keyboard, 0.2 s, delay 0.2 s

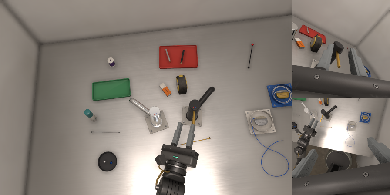R 344 376 116, -17 93 33, 89 0 46, 110. L 60 812 210, 29 -1 96, 88 -39 -27, 34. Base. Camera 976, -8 93 37, 100 9 0

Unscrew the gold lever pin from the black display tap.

L> d7 f11 s8 i1 q3 j7
